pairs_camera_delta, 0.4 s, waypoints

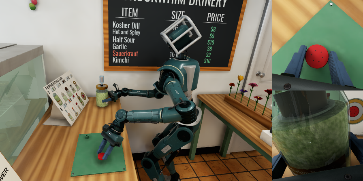R -283 66 1453, -89 25 -39, -45 -33 83, 100. L -164 309 856, -48 87 -7, -65 -30 70, 41. Base. Camera 1454, 5 -93 -36

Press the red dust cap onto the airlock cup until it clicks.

R: position x=+0 y=+2 z=+2 rotation rx=+0.1 ry=+0.2 rz=-0.2 grip=-10 | L: position x=-16 y=-119 z=+75 rotation rx=-0.8 ry=+14.8 rz=+5.8 grip=-10 | base forward=+0 left=+0 turn_left=+0.0
